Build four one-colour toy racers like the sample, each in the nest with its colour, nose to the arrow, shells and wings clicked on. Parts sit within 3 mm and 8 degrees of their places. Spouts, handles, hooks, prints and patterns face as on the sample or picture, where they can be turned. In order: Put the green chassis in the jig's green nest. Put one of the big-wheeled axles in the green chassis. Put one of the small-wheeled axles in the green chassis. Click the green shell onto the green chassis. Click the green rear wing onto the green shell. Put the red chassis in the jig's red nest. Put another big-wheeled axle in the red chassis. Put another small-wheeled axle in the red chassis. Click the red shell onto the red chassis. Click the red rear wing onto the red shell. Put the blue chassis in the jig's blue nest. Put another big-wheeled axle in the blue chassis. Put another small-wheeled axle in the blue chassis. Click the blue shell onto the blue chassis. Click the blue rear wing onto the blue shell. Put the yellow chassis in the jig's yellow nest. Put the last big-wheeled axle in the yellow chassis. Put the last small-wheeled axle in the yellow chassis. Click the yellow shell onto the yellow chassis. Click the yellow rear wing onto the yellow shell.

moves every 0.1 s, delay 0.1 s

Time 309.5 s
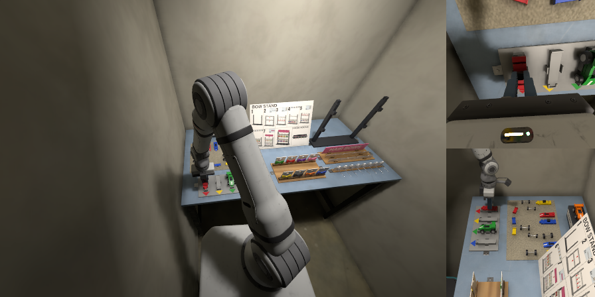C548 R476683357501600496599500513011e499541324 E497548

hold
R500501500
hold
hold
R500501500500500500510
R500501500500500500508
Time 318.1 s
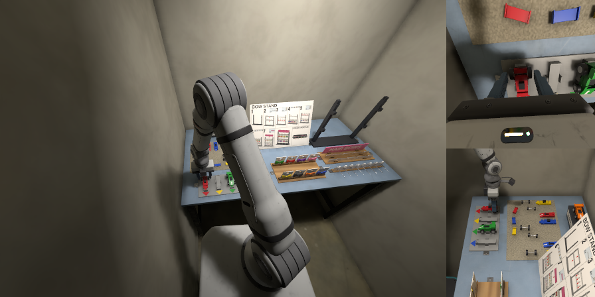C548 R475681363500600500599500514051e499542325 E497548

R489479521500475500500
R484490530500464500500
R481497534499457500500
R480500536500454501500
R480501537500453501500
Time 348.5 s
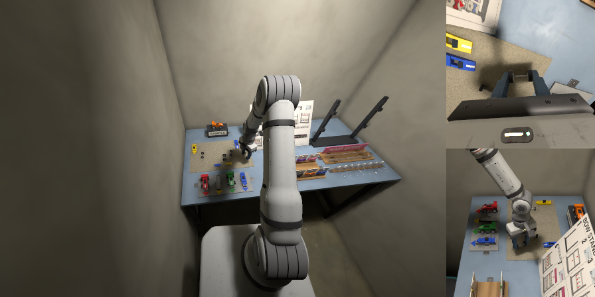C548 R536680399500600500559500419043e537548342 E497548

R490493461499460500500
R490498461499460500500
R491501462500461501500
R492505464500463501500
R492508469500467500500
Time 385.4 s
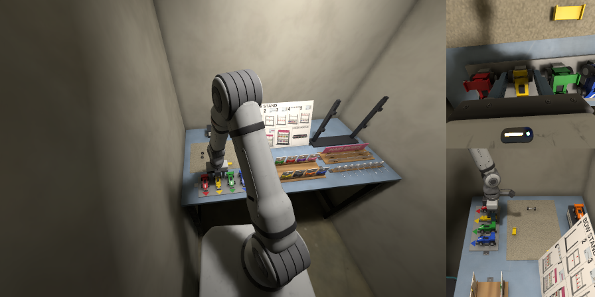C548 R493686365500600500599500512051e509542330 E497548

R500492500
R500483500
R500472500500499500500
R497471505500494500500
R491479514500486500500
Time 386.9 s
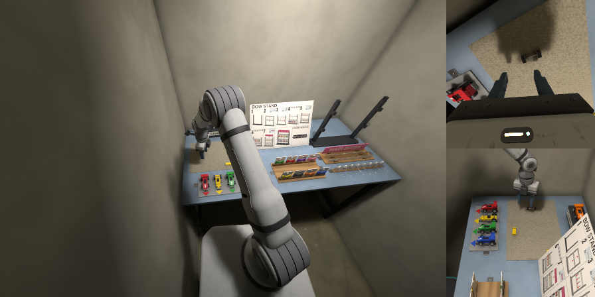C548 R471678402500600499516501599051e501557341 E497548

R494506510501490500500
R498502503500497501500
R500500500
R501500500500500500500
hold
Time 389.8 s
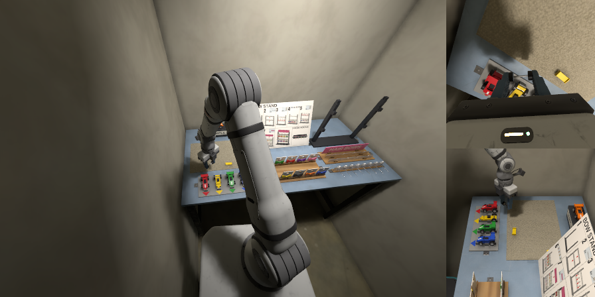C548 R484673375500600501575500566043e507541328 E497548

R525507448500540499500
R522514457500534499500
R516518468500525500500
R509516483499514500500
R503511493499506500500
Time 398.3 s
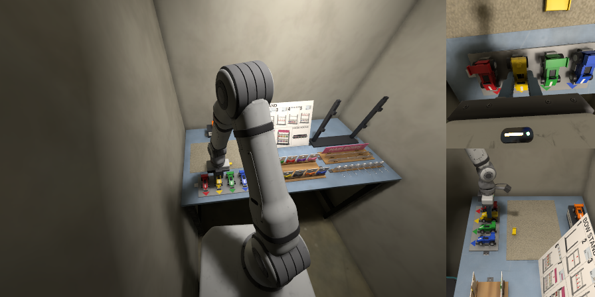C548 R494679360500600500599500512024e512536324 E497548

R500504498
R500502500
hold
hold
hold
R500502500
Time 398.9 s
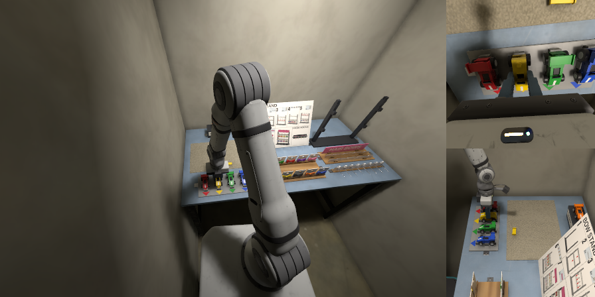C548 R494680359500600500599500512024e510537324 E497548

R500505500500499500500
R500507500
R500507500
R500507500
R500508500
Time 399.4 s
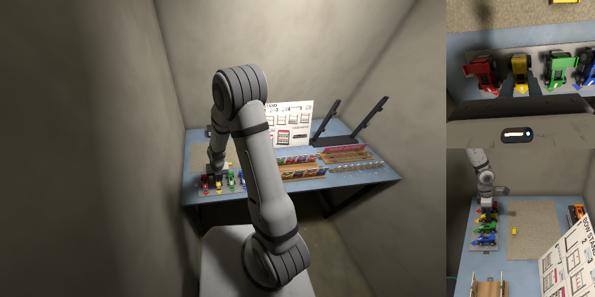C548 R494683359500600500599500513024e509538326 E497548

R500509500
R500511500
hold
R500511500
hold
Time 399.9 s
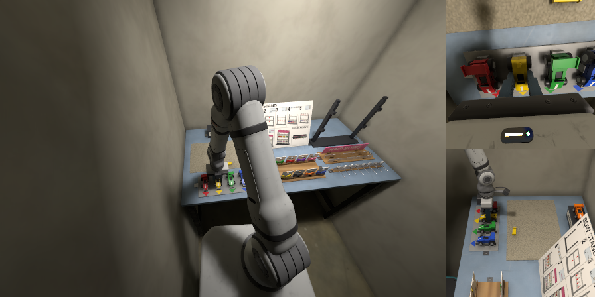C548 R494684359500600500599500513024e509539327 E497548

hold
R500506500
R500502500500500500510
R500501500500500500508
hold
hold
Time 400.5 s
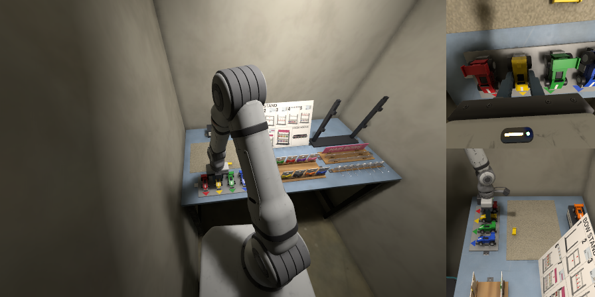C548 R494683359500600500599500513034e509539326 E497548

R500498499
R500494500
R500489501
R502480504500501500500
R505475509500501500515
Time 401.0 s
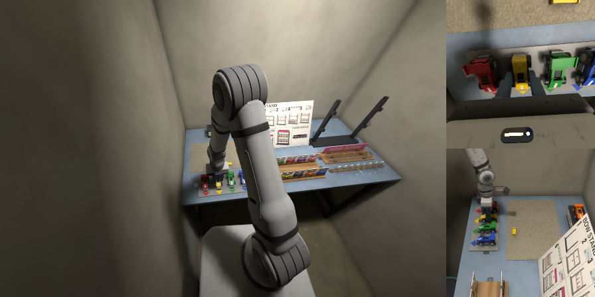C548 R494682359500600500599500513032e510538325 E497548

R511480522500501500500
R518490536500502500500
R523499547500503500500
R525505550500503500500
R524513548500503500500
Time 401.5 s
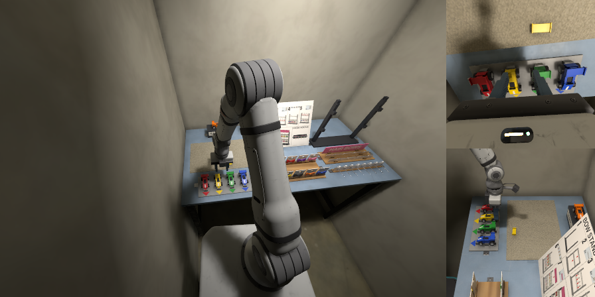C548 R501674372500600500600500510047e517536326 E497548

R521520544500503500500
R515519531
R508512517
R503505505
hold
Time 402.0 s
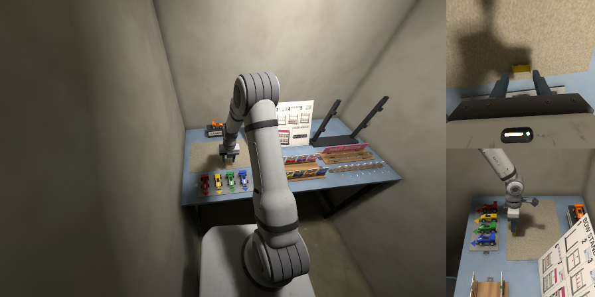C548 R510681390500600499600500506047e521546338 E497548

R500500500
hold
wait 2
R500509500
R500517500
R500518500
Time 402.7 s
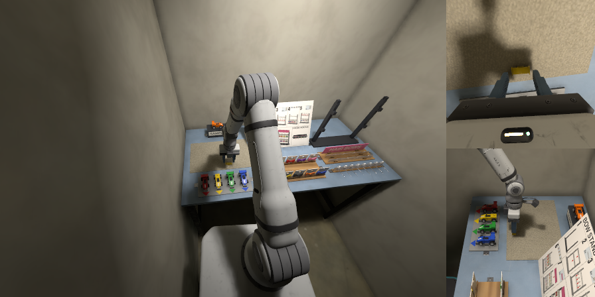C548 R510683391500600500600500506047e521547340 E497548

R500512500500500500481
R500506500
R500503500
R500501500
hold
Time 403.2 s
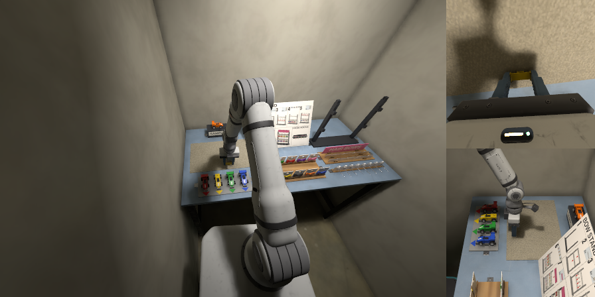C548 R510688391500600500600500506040e521551343 E497548

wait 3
R500497499
R498491497
R493478489
R486468479500499500500
R478466466500497500500
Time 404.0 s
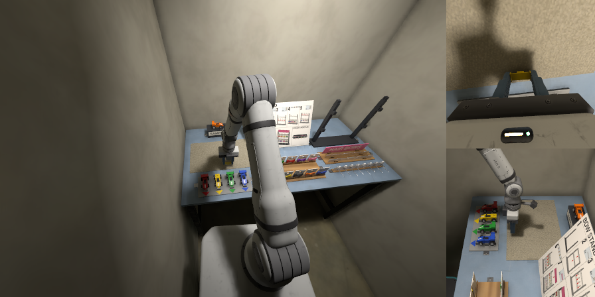C548 R508683388500600500600500506039e520548340 E497548

R472473457500496500500
R471486455500497500500
R473497460500497500500
R481506472499498500500
R489510484
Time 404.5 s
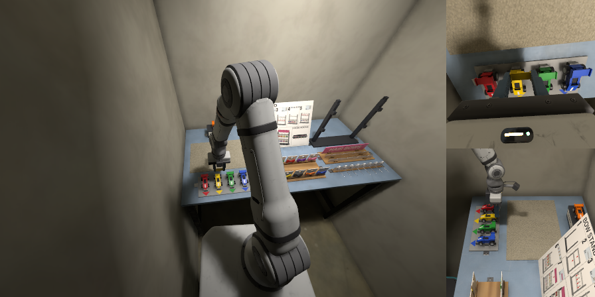C548 R495674368500600501599500512039e514536325 E497548

R496509494
R499506498
hold
hold
hold
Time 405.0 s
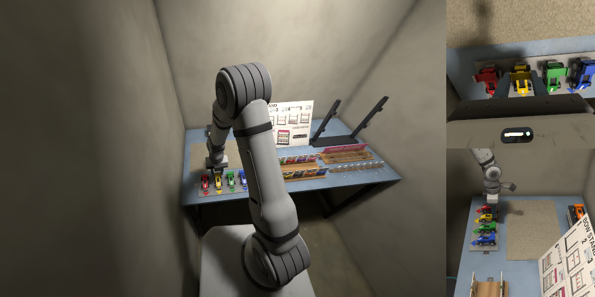C548 R493678366500600500599500512039e511537325 E497548

R500502500
R500504500
R500505500
R500505500
R500506500
R500508500
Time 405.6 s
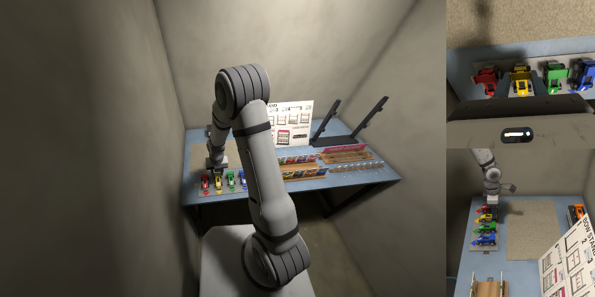C548 R493679366500600500599500512039e511538326 E497548

R501510500
R501511500
R500511500
hold
hold
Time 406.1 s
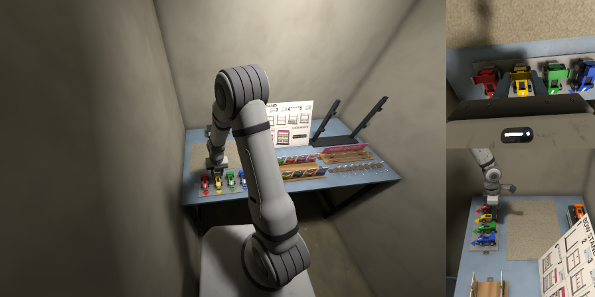C548 R493679366500600500599500512039e510539327 E497548

R500506500
R500503499500500500510
R500502500500500500508
hold
hold
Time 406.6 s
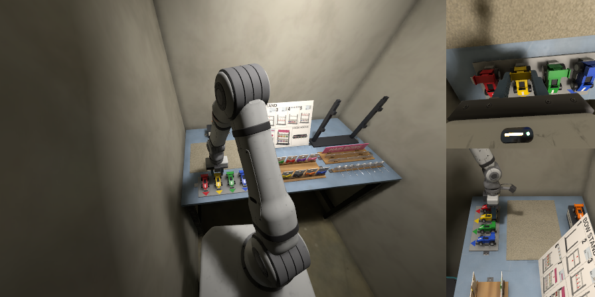C548 R493679366500600500599500512041e511538326 E497548

hold
R501495499
R501489499
R501474499
R503461498500500500523
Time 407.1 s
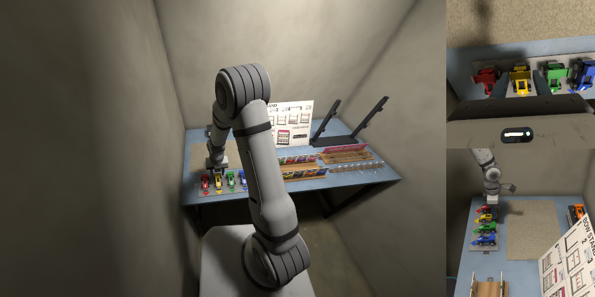C548 R493678365500600500599500512047e511537325 E497548

R506453496
R508455494
R507467495
R505481497
R503493499
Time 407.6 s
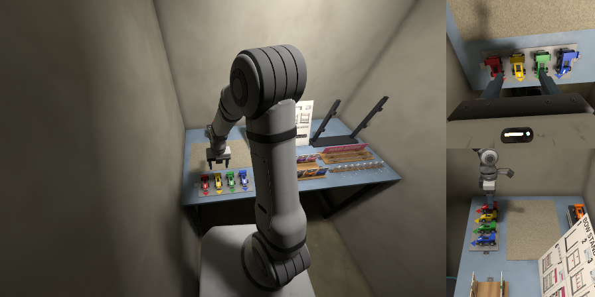C548 R496658364500600500599500512070e519526311 E497548

hold
hold
hold
hold
hold
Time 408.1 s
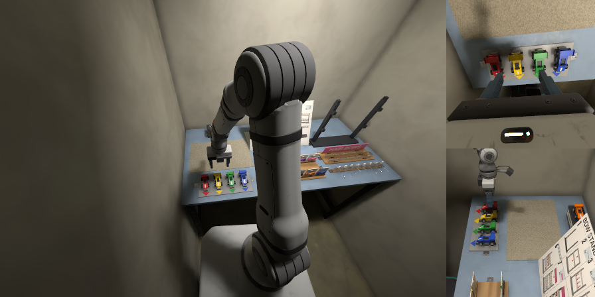C548 R497656363500600500599500512070e520525309 E497548

hold
hold
hold
hold
hold
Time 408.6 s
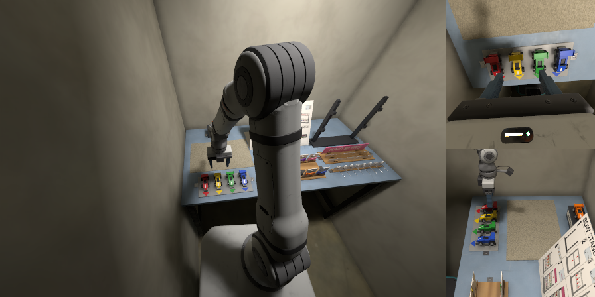C548 R497656363500600500599500512070e520525309 E497548

done
